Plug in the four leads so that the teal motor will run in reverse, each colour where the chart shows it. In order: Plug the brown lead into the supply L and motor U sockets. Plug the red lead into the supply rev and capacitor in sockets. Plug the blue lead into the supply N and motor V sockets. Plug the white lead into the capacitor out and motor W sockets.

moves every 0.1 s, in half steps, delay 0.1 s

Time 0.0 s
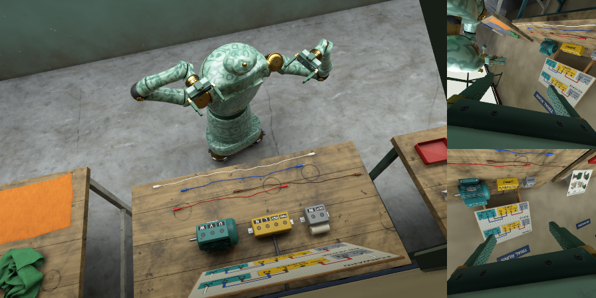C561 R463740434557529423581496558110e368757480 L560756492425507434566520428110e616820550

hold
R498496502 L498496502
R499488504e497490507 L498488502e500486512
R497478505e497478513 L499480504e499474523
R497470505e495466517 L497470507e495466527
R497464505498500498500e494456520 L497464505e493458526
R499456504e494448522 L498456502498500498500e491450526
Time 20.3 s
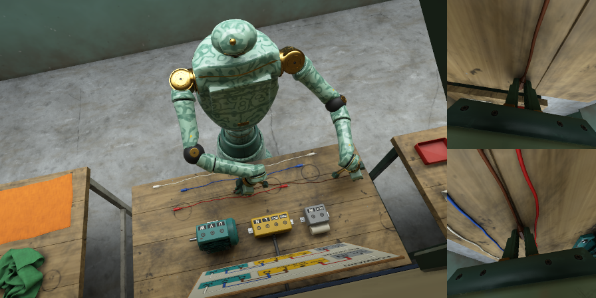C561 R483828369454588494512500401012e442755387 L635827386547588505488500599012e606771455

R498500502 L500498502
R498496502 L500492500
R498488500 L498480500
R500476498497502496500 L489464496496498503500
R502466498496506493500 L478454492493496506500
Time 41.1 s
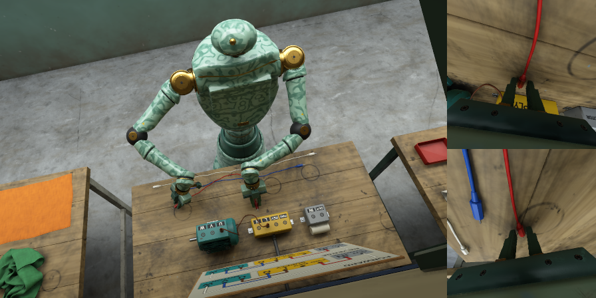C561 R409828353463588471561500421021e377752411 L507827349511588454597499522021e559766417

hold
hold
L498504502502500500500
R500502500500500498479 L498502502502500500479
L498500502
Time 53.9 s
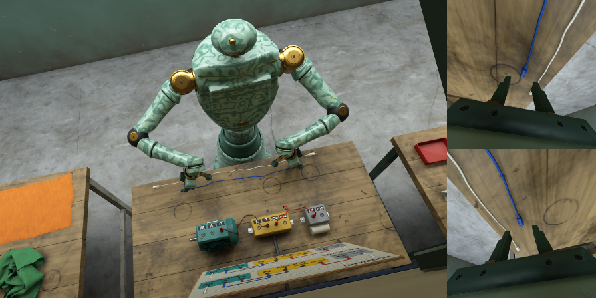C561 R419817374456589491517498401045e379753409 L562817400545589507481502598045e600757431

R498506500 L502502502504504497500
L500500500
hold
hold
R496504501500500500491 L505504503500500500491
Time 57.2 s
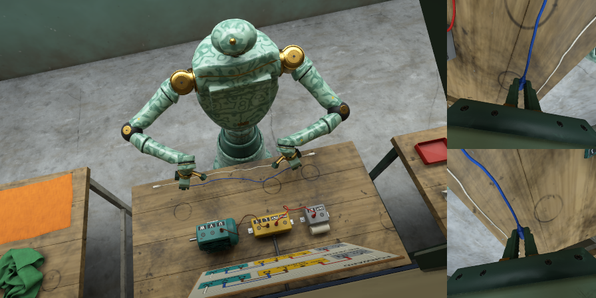C561 R422805368481597484496483401012e371745414 L552808388523597493461516591012e601757432

R530440469485520468500 L446468444474480524500
R532444467487520468500 L447472443474480524500
R537446462487518468500 L447476441474482524500
R536450458486518470500 L447478441475482526500
R538452455486520470500 L447482440477482525500
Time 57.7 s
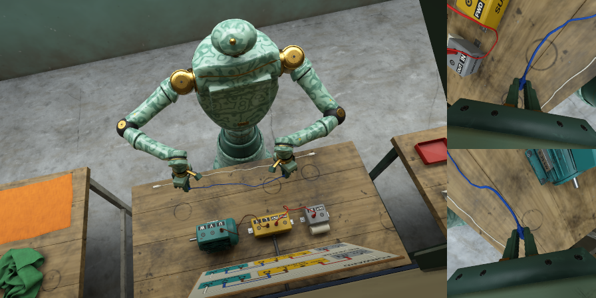C561 R430792359503597475475476406012e369741415 L540802374506597475443524579012e595759428

R541454453485520468500 L446484438474480524500e466528493
R542458448485520468500 L446484436474480524500
R540462449485518468500 L446486438474482524500
R542466446485518468500 L450488437474482524500
R542470444485520468500 L452492436474482524500
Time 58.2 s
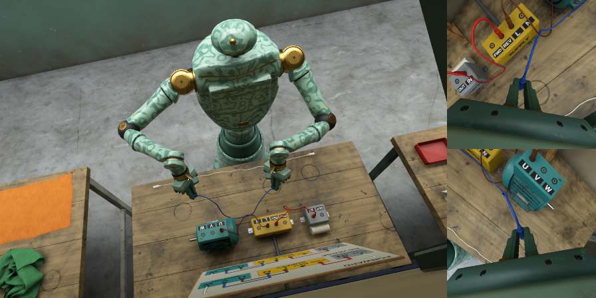C561 R441781346523589461452475416012e372742412 L526798357492589455425524561012e586765425

R543474440485520468500 L452492434474480524500
R542476438483520469500 L451494432472480524500
R540482437484520471500 L455498432472480524500
R538486437486520470500 L457498431475482526500
R536492437485520468500 L462500432475482526500
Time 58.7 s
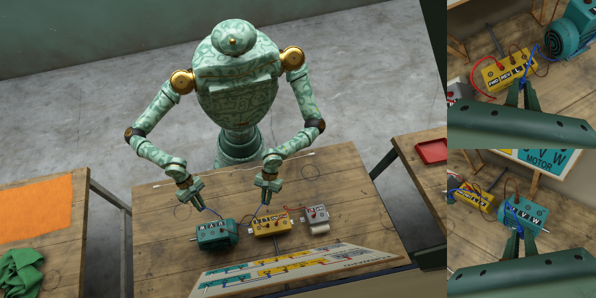C561 R453776327539572443430483431012e378749407 L513796337484572433410516540012e575770423

R532496436483520469500 L465504432474482524500
R527502441483520469500 L475506438474480524500
R522504448485520468500 L482506444474480524500
R514506460486518472500 L491508457476484521500
R508506470489516478500 L495508466479486519500
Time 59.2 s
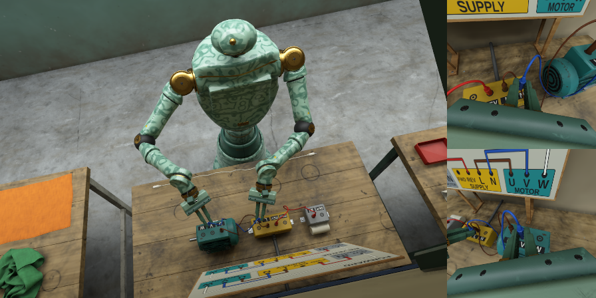C561 R458776314545555429417495444012e386758406 L508798323483555418403505523012e564773423

R504506479490512484500 L499506478484488513500
R503506487494508489500 L500504490489494508500
L501502496
L502502500498498500500
hold
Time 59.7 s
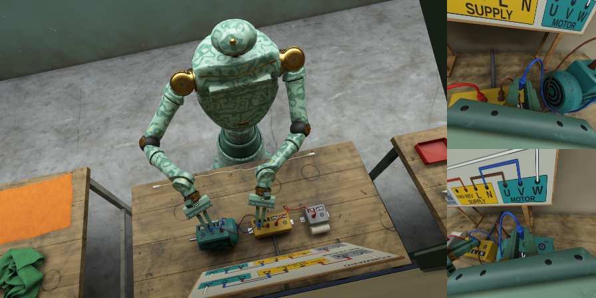C561 R459777311545547424414500449012e388763407 L509799319485547413401500517012e561775424

hold
hold
R500504500 L500504502
R500508500 L500508502
R500514500 L498516500
R500520502 L498520500
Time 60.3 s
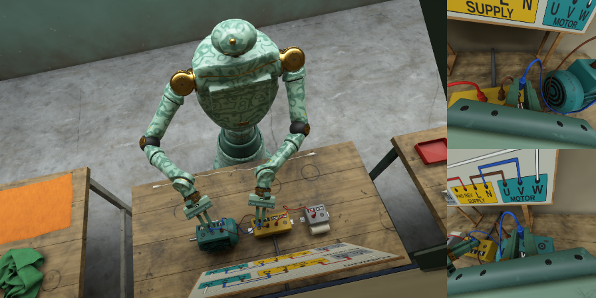C561 R459779311545547424414500449012e388763407 L509801319485547413401500517012e561776425

R500520502 L498518502
R500518500 L500516502
R500516500 L500514500
R500514500 L500514500
R500514500 L500516500
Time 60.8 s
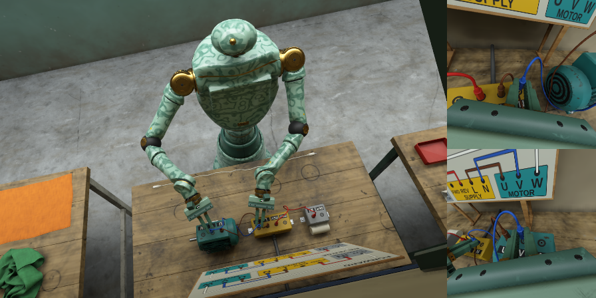C561 R459783311545547424414500449012e389765408 L508805319485547413401500517012e560777425

R500514500 L500516500
R500512500500502500500 L500514500
hold
R500508500
L500504500502500500500
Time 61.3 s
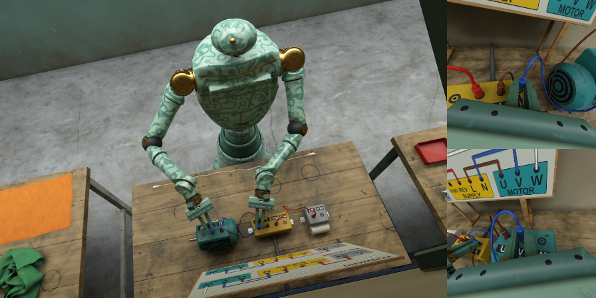C561 R459785311544547423413500450012e390766409 L508807319485546413401500517012e559777426

hold
R500504500 L500504500
R498512500 L500512500
R498520500 L500520502
R498526500 L500526502
R500528500 L500530500
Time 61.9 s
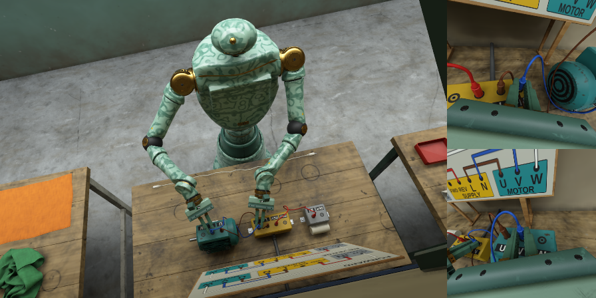C561 R459786311545545423413500450012e390767409 L508808319485545412401500517012e558778426

R500528500 Le501496496
R500518500
R500510500 L500510500
R500500500 L500500500
R500498500 L500498500
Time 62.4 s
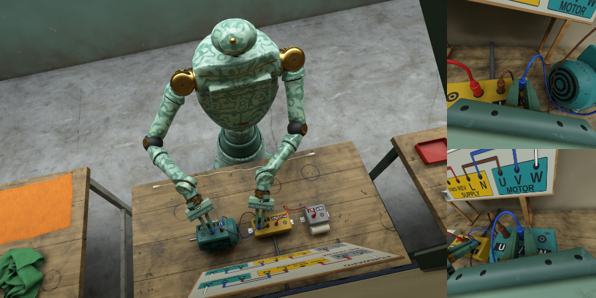C561 R459787311544546423413500450012e390767409 L508809319485546413401500517012e559777426

L500498502
hold
hold
R498500502500500500516 L500500502502500500516
hold
R495496507 L502498508
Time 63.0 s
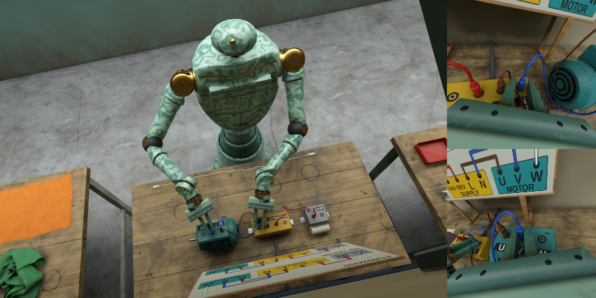C561 R459787311544547424414500450028e390767409 L508809319485547413401500517028e559777426

R494490511 L503494514
R488486521 L508492527
R480482533 L512488540
R470480545501496504500 L521486553502502498500
R462478555504494509500 L527486564507506493500
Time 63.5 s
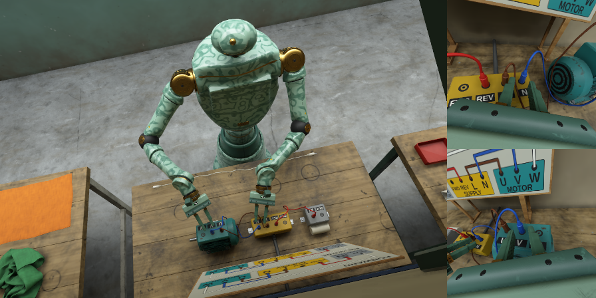C561 R455783318544547424414499449028e383764414 L511806328485548414401501517028e566781431

R457482560508488517500 L533488569514512487500e564500525
R454486563511484524500 L537490572519516482500e569488518
R449494561514480530500 L541494571522518477500e566480513
R445496562515480532500 L544496573525520474500
R445500562515480532500 L545498570526520476500
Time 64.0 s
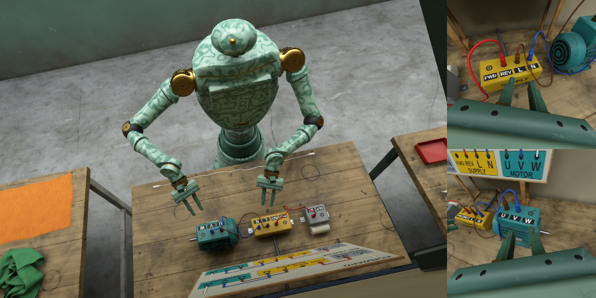C561 R442781334542564435423487437028e368748421 L521804346483564425406513532028e583778437

R445504560517480531500 L547498568526520476500
R443508559517480531500 L549500568526520476500
R440510557515480532503 L551500567525520474503
R438512556515478532500 L553500569525518474500
R438516556517478531503 L553500569525518474503
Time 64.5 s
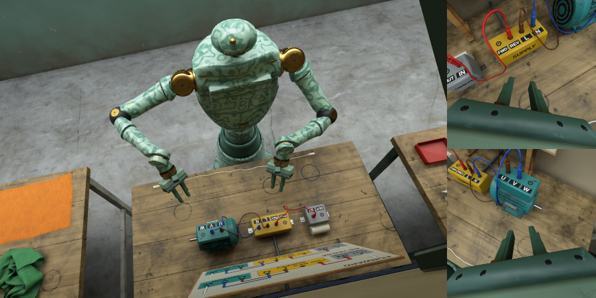C561 R425783350530583453443476421034e360733429 L535804366489583445419524553034e596771440

R438520554517480531500 L555502566526520476500
R436522554515480532503 L556502566528520476503
R437524552515480532500 L556502566528518476500
R435526550515480532503 L557502568527520474500
R437530550515480532500 L556506566525520474500
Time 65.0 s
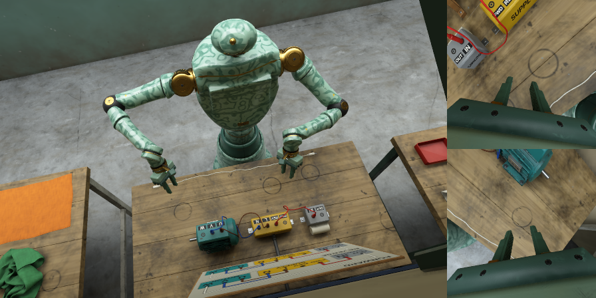C561 R408789364511594468466474410040e357724436 L549805384500594467436526573037e607763444

R436534548515482532500 L558506564525518474505
R438536544515482532500 L560506565525518474500
R439540541515480532505 L558508566526520476503
R441544539515480532500 L560510563526520476500
R444548536515482532500 L560512561526518476500
